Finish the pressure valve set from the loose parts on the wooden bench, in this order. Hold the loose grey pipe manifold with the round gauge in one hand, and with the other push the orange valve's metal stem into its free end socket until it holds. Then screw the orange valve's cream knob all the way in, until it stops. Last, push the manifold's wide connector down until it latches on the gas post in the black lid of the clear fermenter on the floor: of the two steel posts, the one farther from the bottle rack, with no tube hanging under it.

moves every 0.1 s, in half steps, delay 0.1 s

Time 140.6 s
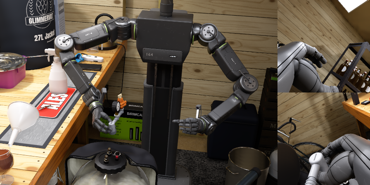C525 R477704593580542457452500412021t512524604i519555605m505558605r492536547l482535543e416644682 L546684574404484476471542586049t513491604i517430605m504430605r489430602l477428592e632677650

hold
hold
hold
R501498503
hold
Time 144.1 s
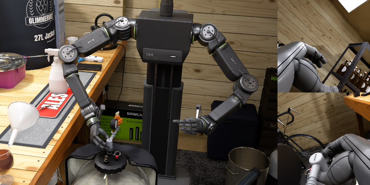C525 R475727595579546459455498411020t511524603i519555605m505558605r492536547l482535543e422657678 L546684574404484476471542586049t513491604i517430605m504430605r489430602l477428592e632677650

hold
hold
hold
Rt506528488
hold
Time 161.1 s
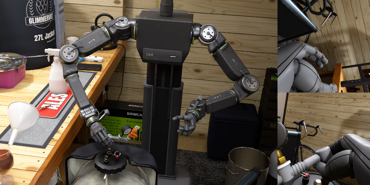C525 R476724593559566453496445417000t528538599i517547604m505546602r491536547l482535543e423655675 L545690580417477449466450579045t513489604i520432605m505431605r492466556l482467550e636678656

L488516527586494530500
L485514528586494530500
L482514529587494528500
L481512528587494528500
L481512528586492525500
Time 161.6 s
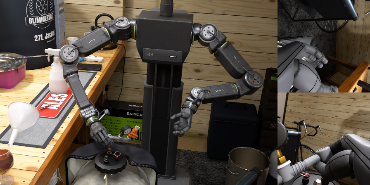C525 R476724593559566453496445417000t528538599i518547604m505546602r491536547l482536543e423655675 L543694584423492437478410538047t513490604i520431605m505431605r492466556l482467550e637671650

L478510529584492524500
L476508528584492522500
L472508528585492523500
L470506527585490523500
L467506528588488522500
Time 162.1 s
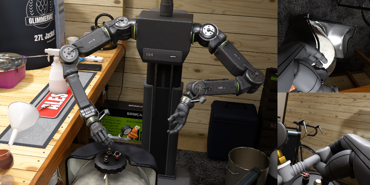C525 R476724593559566453496445417000t528538599i518547604m505546602r491536547l482536543e423655675 L538697589426516435492402484047t513490604i520431605m505431605r492466556l482467550e635666643

L464506529588486522500
L462506530589486520500
L458506532586484521500
Rt499523487i498482492m500493496 L454504532586484521500
L454504532585482520500
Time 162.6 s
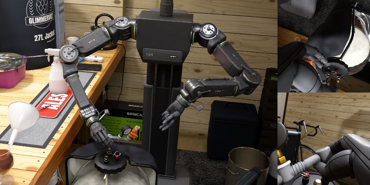C525 R476724593559566453496445417000t528538599i518547604m505546602r491536547l482536543e423655675 L532699594428541444509426433047t513490604i520431605m505431605r492466556l482467550e627667638

L449504532585480518500
Rt499524486i496481491 L446504533584476517500
L443504535583474519500
L438504535583470519500
Rt500526485i497480491m499492496 L435504538582468521500
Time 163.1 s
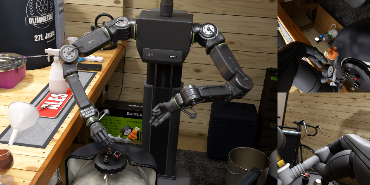C525 R476724593559566453496445417000t527537600i519546604m506546602r491536547l482536543e423655675 L521701600428559462527474408047t513490604i520431605m505431605r492466556l482467550e618672636

L433504537579466521500
L434504535573466520500
L439502533562468519500
L452502527549474515500
L466502521535480512500
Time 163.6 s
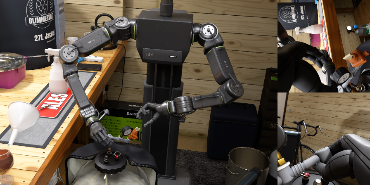C525 R476724593559566453496445417000t527537600i518546604m506545602r491536547l482536543e423655675 L510702606427564476546519413047t513490604i520431605m505431605r492466556l482467550e611679639

hold
hold
L498498504
hold
L501498503500500500500
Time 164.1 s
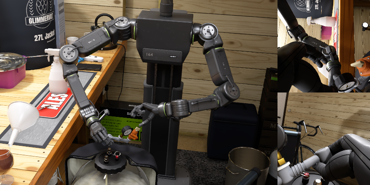C525 R476724593559566453496445417000t527537600i518546604m506545602r491536547l482536543e423655675 L505703609426564479552534422047t513490604i520431605m505431605r492466556l482467550e608683641

hold
Rt500527484i498481491m498495497
hold
L500502500
Rm499493496 L496506500499500502500
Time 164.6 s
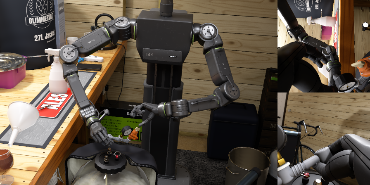C525 R476724593559566453496445417000t527537600i518546604m505545602r491536547l482536543e423655675 L505703609426564479552534422047t513490604i520431605m505431605r492466556l482467550e608683641

L491514500496502503500
L486520497495502504500
Ri497480491m500492495 L480528494494504503500
L474534493493504505500
L472536494
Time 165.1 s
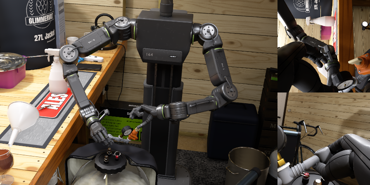C525 R476724593559566453496445417000t527537600i519546604m504545602r491536547l482536543e423655675 L503706608425562479550534420047t513490604i520431605m505431605r492466556l482467550e604684641

L470534493495502504500
L472530494
L472526494
L476522494498500499500
L480516496
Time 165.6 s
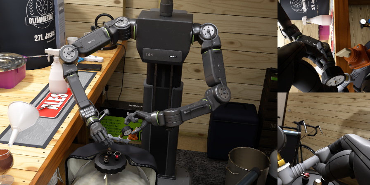C525 R476724593559566453496445417000t527536600i519547605m504545602r491536547l482536543e423655675 L497712606423560479548533419047t513490604i520431605m505431605r492466556l482467550e597686642

L484512496
L489508499
hold
hold
hold
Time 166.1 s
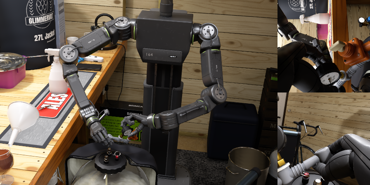C525 R476724593559566453496445417000t527536600i519547605m504545602r491536547l482536543e423655675 L494714606423560479548532418047t513490604i520431605m505431605r492466556l482467550e594686641

L502498501t500496500i500503500m500503500
Lt500495500i500505500m500505500
Lt500495500m500505500
Lt500495500i500505500m500505500
Lt500496500i500505500m500505500
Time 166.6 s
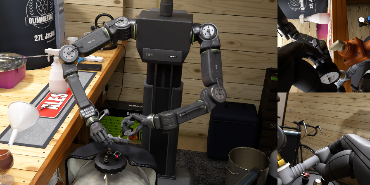C525 R476724593559566453496445417000t527536600i519547605m504545602r491536547l482536543e423655675 L494714605423561478548532419038t513486604i520436605m505436605r492466556l482467550e594686641

Lt500496500i500505500m500505500
Lt500496500i500505500m500505500
Lt500496500i500504500m500505500
Rt500527483i497479489 Lt500496500i500505500m500505500
Lt500496500i500505500m500505500
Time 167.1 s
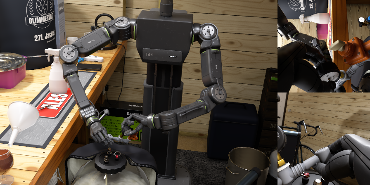C525 R476724593559566453496445417000t527536600i519547605m504545602r491536547l482536543e423655675 L494714605423561478548532419025t513480605i520443605m505443605r492466556l482467550e594686641

Lt500496500i500505500m500505500
Lt500498500i500505500m500503500
Rt499527483i497481491 Lt500491498i500504499m500504498l500500499
Lt502474490i498511496m499511494r500500498l500500498
Lt505461480i497518492m499518490
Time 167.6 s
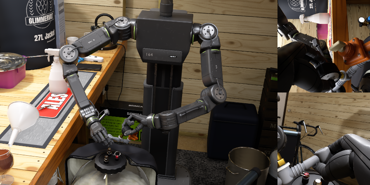C525 R476724593559566453496445417000t527536600i519546604m504545602r491536547l482536543e423655675 L494714606423561478548532419018t513478605i520447606m505447605r492466556l482467550e594686641

Lt504464481r500500497l501500498
Ri496480490 Lt502474488i498514494m499514493l501500498
Lt502474488r500500498
Lt502473487r500500498l500500498
Lt502472487m499515493r500500498l500500498
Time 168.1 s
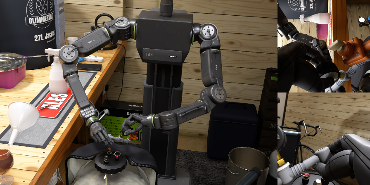C525 R476724593559566453495445417000t528537600i519546604m504545602r491536547l482536543e423655675 L494714606423560479548532418014t514474604i519448605m505448605r492466552l482467547e593686641

Lt503471487i499515494r500500498
Lt503470486r500500498l500499498
Li498516493m499516492r500500498
Rt499520490i497485494m500495497 Lt504465481i497518492m499519490r500499498l500499498
Rt500506498i499496499m500498499 Lt504463479i496519491
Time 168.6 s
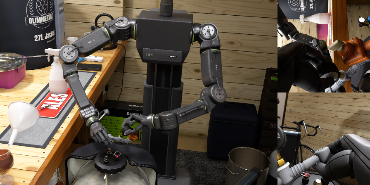C525 R476724593559566453495445417000t528537600i519546604m504545602r491536547l482536543e423655675 L494714606423560479548532418014t513474604i520448605m505448605r492467549l482466544e593686641

Rt500499500i499500500m500501500 Lr500499499l500499499
Ri498500500m500502500 Lr500499499
Rt499499499i499500499
Rt499499500i500501499m500502500 Li503520491
Rt496492502i500507500m500508501r500500501l500500501
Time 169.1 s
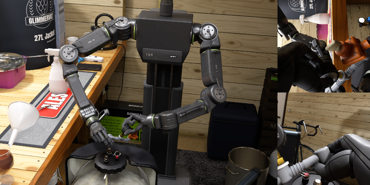C525 R476724593559566454495445416002t528534600i520549605m504547603r492536547l482536543e423655675 L494714606423560479548532418014t512474604i514448604m504448604r492465548l482465543e594686641

Rt492481504i500516500m500515502l500498502
Rt488471503i500520501m501519502r500498505l501498505 Li495517492m499520489r499499499
Rt487473501i500519500m501520501r500499503l500499503
Rt492486500r500498505
Rt496496500i500506500m500508500r500499504l500500501
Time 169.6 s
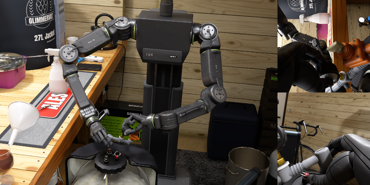C525 R476724593559566453495445416053t515505604i520571605m505569605r492535551l482534547e423655675 L494714605423561478548532419014t512474603i517448604m504447605r491464547l482465543e594686641

Rr500499504 Lt505465480i500520491
Rr500500502l500500502
Rr500500501
R501496503l500500501
R497494505l501499502
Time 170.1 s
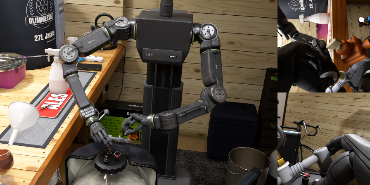C525 R476724593559566453496445416058t513504604i520574605m505574605r492534555l481534549e423655675 L494714605423561478548532419014t513474603i519448605m504448605r491464547l482465543e594686641

R494488508
R489484512l501500501
R484478517
R480474521
R473466526
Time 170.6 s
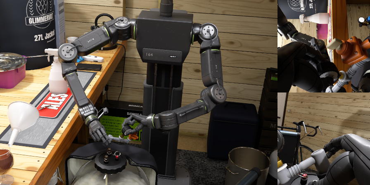C525 R474722595559566453495445417058t513504604i520574605m505574605r492534555l482533550e420653678 L494714605423561478548532419014t513474603i519448605m504448605r491464547l482465543e594686641

R466458530l500499500
R464452533
R464454533
R472462528
R480472521
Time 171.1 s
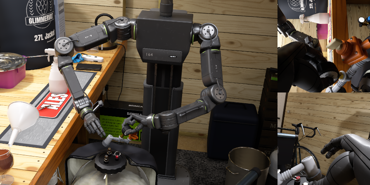C525 R468715600559566453495445416058t513504604i520574605m505574605r492534555l482533550e416648684 L494714605423561478548532419014t513474603i519448605m504448605r491464547l482465543e594686641

hold
hold
hold
hold
L502494501502500496500
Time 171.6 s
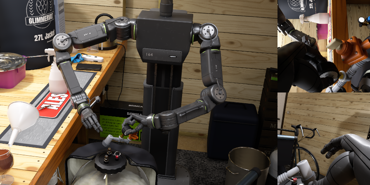C525 R465712602559566453495445416058t513504604i520574605m505574605r492534555l482532550e414646688 L494714605423561478548532419014t513474603i519448605m504448605r491464547l482465543e594686641

L499490502502500492500
L496482500502498483500
L489474499505498473500e495462463
R502498501 L485466499507498465500
L482460500509498457500t503465480
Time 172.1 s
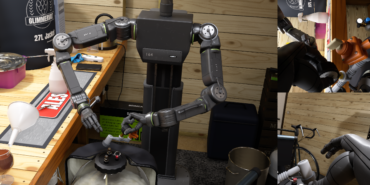C525 R465712602559566453495445416058t513504604i520574605m505574605r492534555l482532550e414646688 L493713605428566479551530419014t513474603i519448605m504448605r491464547l482465543e593684639

L480458499508496455500
L480458499509496453500
L483458498506496454500
L483460498508496455500
L486466497506496458500
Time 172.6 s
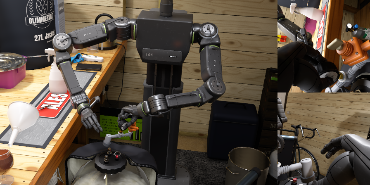C525 R465712602559566453495445416058t513504604i520574605m505574605r492534555l482532550e414646688 L490707605450585482559519422014t512474603i519448605m504448605r491464547l482465543e588672629

L485474499507496465500
L491488500504498475500
L496498500504498484500
L499504502
L502506501500500496500
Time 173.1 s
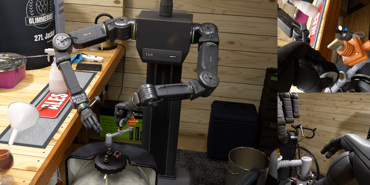C525 R465712602559566453495445416058t513504604i520574605m505574605r492534555l482532550e414646688 L487703604470594485564508423014t512474603i519448605m504448605r491464547l482465543e579664625

L501504503
hold
hold
hold
L504498502
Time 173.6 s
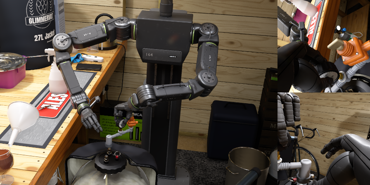C525 R465712602559566453495445416058t513504604i520574605m505574605r492534555l482532550e414646688 L487704604472595485564507423014t512474603i519448605m504448605r491464547l482465543e578663625

hold
hold
hold
L505498503
L506498501
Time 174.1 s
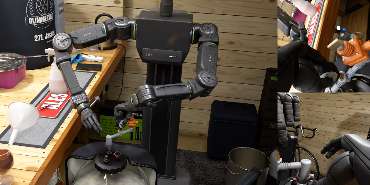C525 R465712602559566453495445416058t513504604i520574605m505574605r492534555l482532550e414646688 L487704604472595485564507423014t512474603i519448605m504448605r491464547l482465543e578664625

hold
hold
hold
hold
L503500504503500499500
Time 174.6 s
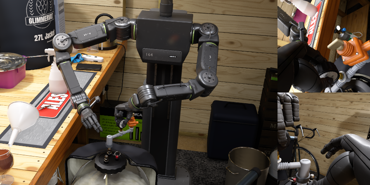C525 R465712602559566453495445416058t513504604i520574605m505574605r492534555l482532550e414646688 L488704604472595485564507423014t512474603i519448605m504448605r491464547l482465543e579664625

L503502504
L503504504505500498500
L501504503505498498500
hold
hold
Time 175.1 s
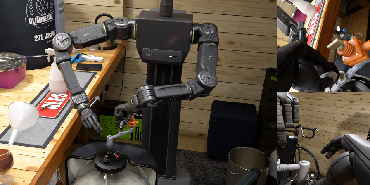C525 R465712602559566453495445416058t513504604i520574605m505574605r492534555l482532550e414646688 L488705604473595487564508424014t512474603i519448605m504448605r491464547l482465543e578664625

L503500504
hold
hold
L504498502
Rt500504500i500497500m501497500
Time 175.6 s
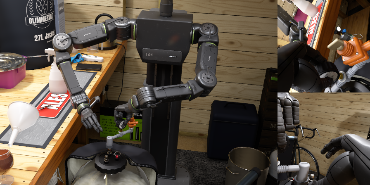C525 R465712602559566453495445416058t513504604i520574605m505574605r492534555l482532550e414646688 L488706605473596488565509424014t512474603i519448605m504448605r491464547l482465543e577664626

R504500500503500499500t500506500i500495500m501495500 L502498501
R505504498508500498500i500495500 L502500501
R509510491516500495500t500511500i500495500m500495500r500500499l500500499 L502504501500502500500
R512518486526500493500t500501500i500498500m500499500r500501500l500501500 L502508501
R516522483533500493500r500500501 L502510501
